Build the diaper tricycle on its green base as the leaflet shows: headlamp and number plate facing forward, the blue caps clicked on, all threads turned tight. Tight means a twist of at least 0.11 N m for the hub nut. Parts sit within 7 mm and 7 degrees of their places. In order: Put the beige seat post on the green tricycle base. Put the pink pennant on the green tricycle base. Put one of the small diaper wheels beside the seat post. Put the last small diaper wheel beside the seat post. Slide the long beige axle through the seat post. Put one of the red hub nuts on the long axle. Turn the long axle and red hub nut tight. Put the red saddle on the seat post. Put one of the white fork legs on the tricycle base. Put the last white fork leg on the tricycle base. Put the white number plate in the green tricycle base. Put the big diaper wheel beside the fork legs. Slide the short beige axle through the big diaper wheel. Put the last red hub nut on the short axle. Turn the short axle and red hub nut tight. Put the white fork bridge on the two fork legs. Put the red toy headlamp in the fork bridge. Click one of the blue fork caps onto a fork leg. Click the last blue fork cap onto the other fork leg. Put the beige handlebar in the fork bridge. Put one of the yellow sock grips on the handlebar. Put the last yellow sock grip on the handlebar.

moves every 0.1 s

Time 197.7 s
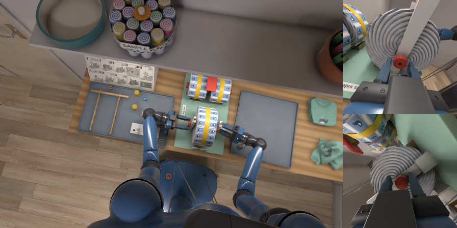C578 R569799297412513545492591459046e587765204 L528801301596519479483480403046e478764238

R499495501543495493500 L499501499492502507500
R500495500543494492500 L499501499492502507500
R499496499543494491500 L499500499492502507500
R499496498544495490500 L499500499492502507500
R499496496545495489500 L499500499492502507500
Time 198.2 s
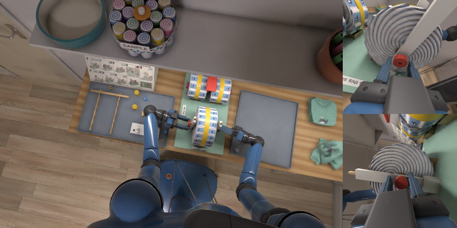C578 R569797297407492537507592539046e591764212 L528801300592528472484463408046e478763240

R499497496546495488500 L499499499492503507500
R498498496546495487500 L499499498492503508500
R498500496541496488500 L499500499492502507500
R499500497533498490483 L500500499493502505483
R499500498519499494500
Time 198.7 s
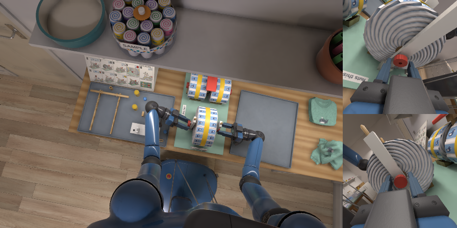C578 R568796295403489521516535592046e595763220 L527801300587534464485448416046e479762243

hold
hold
hold
hold
hold
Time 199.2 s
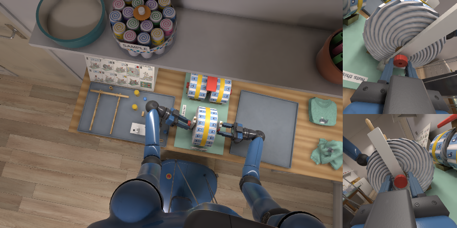C578 R568796295403490520516530594045e595762220 L527801300586534463485448416035e479762244

L499500500500500500494
hold
hold
R501500500498500500500 L500499500501500500500
R501500501486500503500 L500500501505500499500
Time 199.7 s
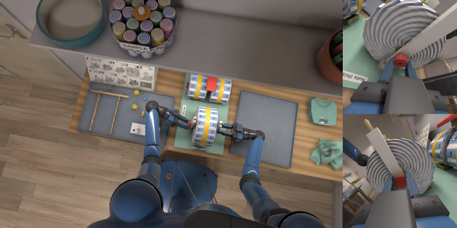C578 R568796295403490520516534593034e595762220 L527801300586535464485449415034e479762243

R501501501471500505500 L500500501511500498500
R501501501459500507500 L500500501515500497500
R500502501453500508500 L500501502517500497500
R500502501450500509500 L500500502518500497500
R500502501449500509500 L500500502518500497500
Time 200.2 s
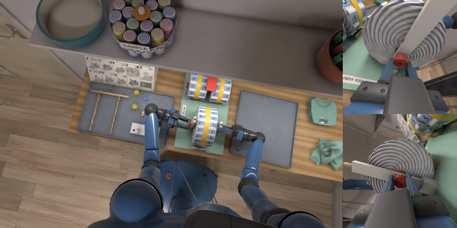C578 R568797296404496527507592537034e593764216 L528801301588539474482477404034e479764238

R501502500449499509500 L500501502518499497500
R500503499449500510500 L500500503519499497500
R500503499449500510500 L500500503519500497500
R500502498449500510500 L500500503518500497500
R500501498449500510500 L500500502518499497500
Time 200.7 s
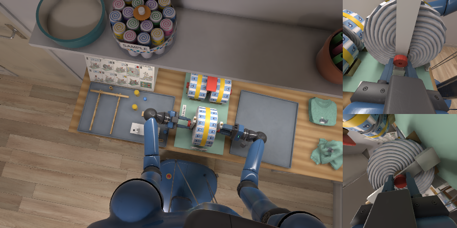C578 R568799296404506526490583445034e592764214 L528802302591540488482512402034e479765231

R500501497448500510500 L500499502519499497500
R500501497448500510500 L500499502519499497500
R500501497448500510500 L500499502519500497500
R500500497447500510500 L500499502519500497500
R500499496447499510500 L500499502519500497500
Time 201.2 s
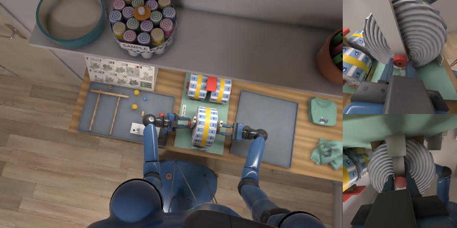C578 R568800294402511518482497402034e593763217 L528801303593536504485547413034e479765224

R500499496447499510500 L500499502519501496500
R500498497447500510500 L499499502519501497500
R500498497447499510500 L499498501519501497500
R500497498447499510500 L500498501519501497500
R500496498447500510500 L500498501519501497500
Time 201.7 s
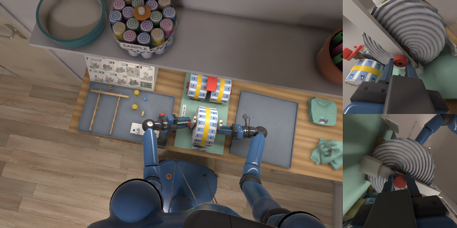C578 R567799293401505509491413451034e595762222 L528800304595526515489576436034e479765219

R500496498448500510500 L500499500519501497500
R501497500454500509500 L500499500517501497500
R501497500462499507500 L500499500514501498500
R501498500478500504500 L499499500508501499500
hold
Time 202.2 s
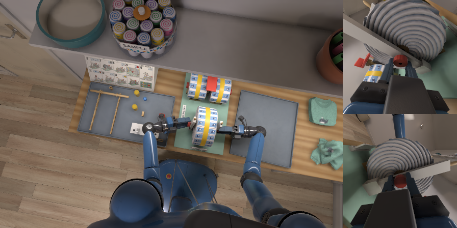C578 R567798293400499507502401513034e596761224 L528800305596518520493589456034e480765217

hold
R501499500500500500512 L499499500500500501511
hold
hold
hold
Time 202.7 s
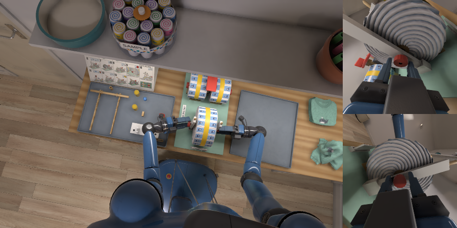C578 R568798293400499507502401515046e596761224 L528800305596518520492589456045e480765217

L500500500
hold
R500500500503500500500 L500500500499501500500
R500501500515500498500 L500500500495501501500
R500502500529500495500 L500501499489500502500
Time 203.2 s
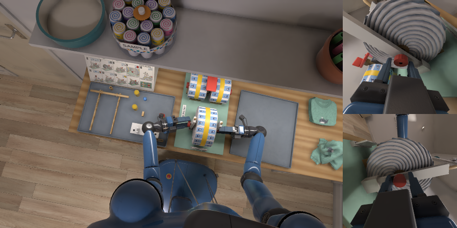C578 R568798293400500507500400499046e596761224 L528800305596520518491587451045e480765217

R499502500540500492500 L500501498485500502500
R500502500547500491500 L500501498483500503500
R500502501550500491500 L500501498482500504500
R500502502550500491500 L500502498482500504500
R500502502550500491500 L500502498482500503500
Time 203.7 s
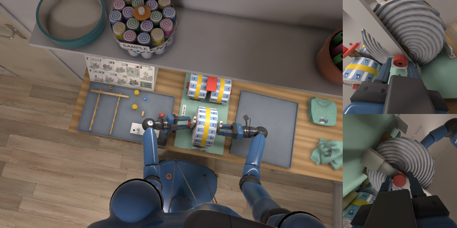C578 R568799293401509511486440421046e595762221 L528801304595531510487565426045e479765220

R501502502551500491500 L500501499482500503500
R501501503551500491500 L500501498482500503500
R500500503550500491500 L500501498482500503500
R500499502550500491500 L500500498482500504500
R500499503551500491500 L499500498482500504500
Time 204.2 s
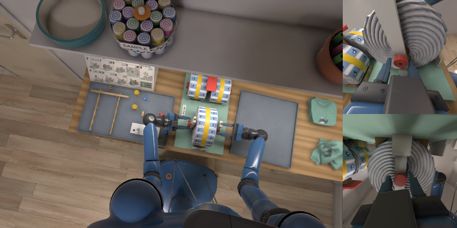C578 R568799295403510521483532407046e593764216 L528801303592538499484535408045e479765224

R500498503551500491500 L499501497482500503500
R500498502550500491500 L500500498482500503500
R501498501549500491500 L500500498482501503500
R501497501549500491500 L500500498482501503500
R500497501549500491500 L500500498482500503500
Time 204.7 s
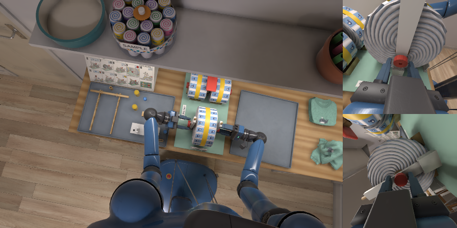C578 R568798296404504527493593463046e592764214 L528802302590540486482504402045e479765231

R500497501549500491500 L500500497483500504500
R500497500549500491500 L499499497483500504500
R500497499548500491500 L499499498483500503500
R500497499548500491500 L500499498483500503500
R499497498547500491500 L500499498483500503500
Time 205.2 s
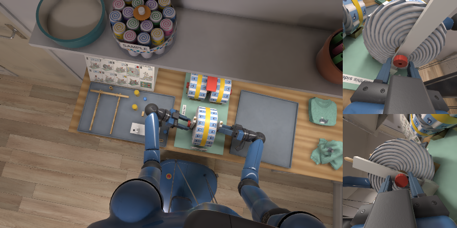C578 R568797296404494526511580559046e593763217 L528801300588539471484468407045e479764238

R499498498541500492500 L500499498485500503500
R500498499534500494482 L500499498488500502483
R500499499520500496500 L500499499493500501500
hold
hold
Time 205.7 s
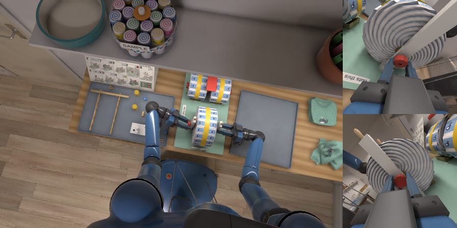C578 R568796295403491523516549586034e594763219 L528801300587536466484454413035e479763242

hold
hold
R500500500498499501500 L500500500501500500500
R500500500486499503500 L500500501506500499500
R500500501473500505500 L500500501510500498500
R500501500462500507500 L500501501514500497500
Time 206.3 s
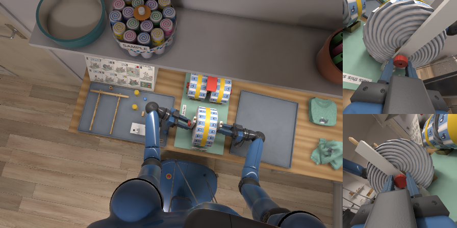C578 R568797296403493525514566574034e594763218 L528801300587537468484461409035e479763240

R500501501455499509500 L500501502517500497500
R500502500452499509500 L500500502517500497500
R500502500452499510500 L501500502517500497500
R500502500452500510500 L501500503518500497500
R500502499452500510500 L500501502518499497500
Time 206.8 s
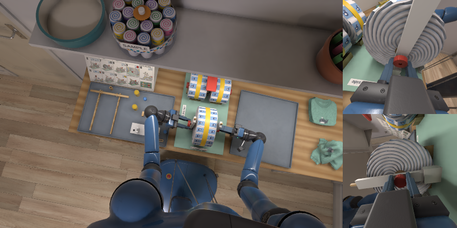C578 R568798296404501528500600494034e592764214 L528802301589540480482493402035e479764234

R500502498451500510500 L500500502518499497500
R500501498451500510500 L500500502517499497500
R500501498451500510500 L500500502517499498500
R499501497450500510500 L500500502518499498500
R499500497450500510500 L500500502519499497500
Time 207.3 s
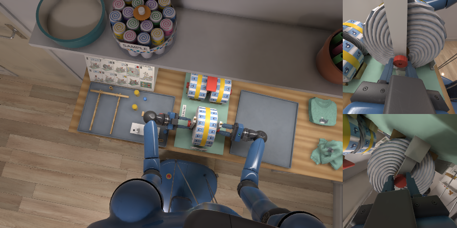C578 R568799295403509523485554417034e592764215 L528802302592539495483527405035e479765227

R500500497450500510500 L500499502518500497500
R500500497450500510500 L500499502518500497500
R500499496449500509500 L500499502518500497500
R500498497449499509500 L500499502518500497500
R500498497449499510500 L500498502519501498500
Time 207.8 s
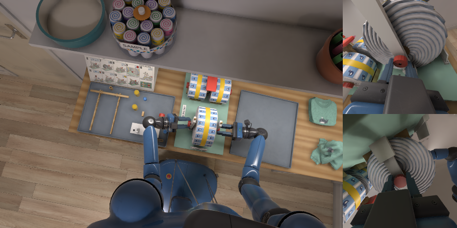C578 R568799294401510514483461410034e594763219 L528801304594532508487559420035e479765221

R500498497449499510500 L500499501519501498500
R500497497450499509500 L500499501518501497500
R500496498450499509500 L500499501518501497500
R500496499451500510500 L500498501518501497500
R500497500456500509500 L500498500516501498500
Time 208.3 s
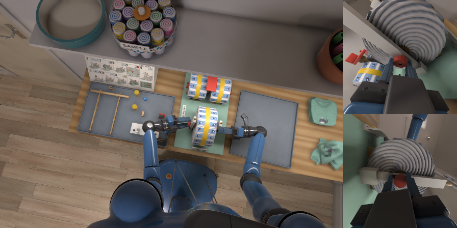C578 R567798293400503508496402480034e596762223 L529800305596522518491583445035e480765217

R500497500465500507500 L500498500513501498500
R500498500480500504500 L500499500507501499500
R500499500493500501500
hold
hold
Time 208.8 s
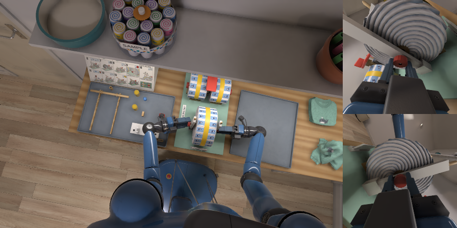C578 R567798293400499507502401514034e596761224 L529800305596518520493589455035e480765217

R500500499500500500512 L500500499500501500511
hold
hold
hold
hold
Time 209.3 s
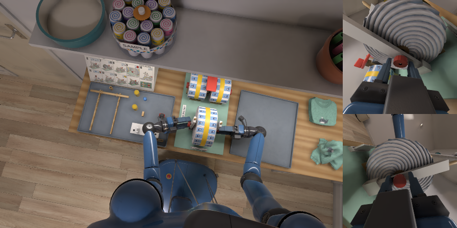C578 R567798293400499507502401514046e596762224 L529800304596518520492589456046e480765217

hold
R500500500503500500500 L500500500499500501500
R500501500515500497500 L500501500495500501500
R500501500528500495500 L500501499490500502500
R500502500540500493500 L499501499486500503500
R500503501547500491500 L499501499483500503500
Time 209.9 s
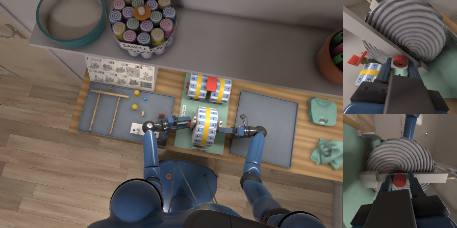C578 R567798293400502508496403475046e596762223 L528800304596523517490582444046e480765218

R500502501550500491500 L500501498482500503500
R500501502550500491500 L500502498482500503500
R501502502550500491500 L500502498481500504500
R501502502551500491500 L500501498481500504500
R500501503551500491500 L500500498482500503500
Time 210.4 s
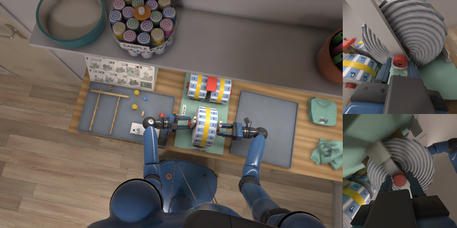C578 R568799294401510514484466408046e594763219 L528801303594534507486557419046e479765221

R500500503550500491500 L500501498482500503500
R500499503550500491500 L500501498482500503500
R501499503551500491500 L500500498482500503500
R501498502551500491500 L499501497482500504500
R500498502550500491500 L499500498482501504500
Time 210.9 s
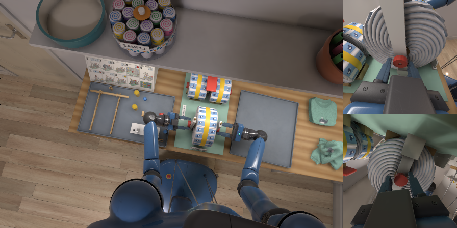C578 R568799295403508523486558420046e593764215 L528802302592539494484525405046e479765227

R500498502549500491500 L500500498483501503500
R500497501549500491500 L500500498483500503500
R500497501549500491500 L500500497482500503500
R500497501549500491500 L500499498482500503500
R500497500549500491500 L500499498483500503500
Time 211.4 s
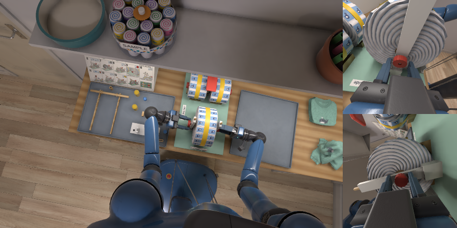C578 R568798296404500528500600499046e592764215 L528802301589540480483491402046e479764234

R500497499548500491500 L499500497483500503500
R500497498548500491500 L499499497483500504500
R500497498547500492500 L500499498483500504500
R499498498542500492500 L500499499485501503500
R499498499534500494482 L500499499488500502483
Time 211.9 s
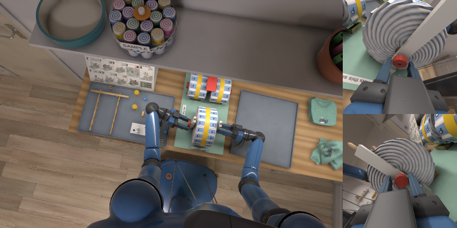C578 R568796295403492524513564576046e594763218 L528801300587537468484460410046e479763241

R500499499520500496500 L500499499494500501500
L500500499498500500500
hold
hold
hold
